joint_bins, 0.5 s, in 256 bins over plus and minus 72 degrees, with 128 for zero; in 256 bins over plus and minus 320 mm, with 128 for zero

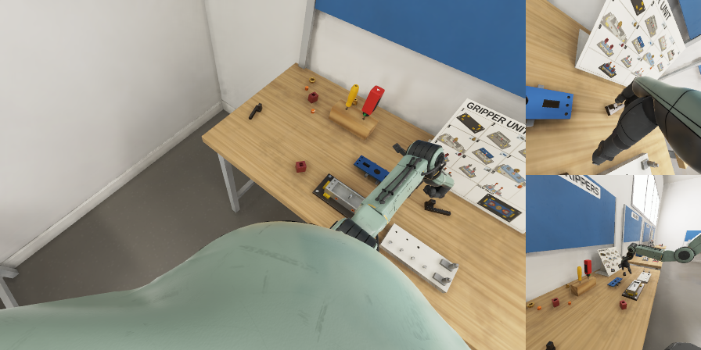R joints 32 32 66 -26 -74 27, 606 -418 84, -22 -4 -97, 48 -87 -7, 79, tips 20 -12 148, 20 120 150, 7 53 89, -13 48 79. Torso joints 773. Base. Camera 95 16 887, 49 12 -86, 24 -97 0

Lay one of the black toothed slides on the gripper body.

137 125 133 149 143 96 140 128 134 128 128 123 129 128 128 128 128 128 128 128 128 128 128
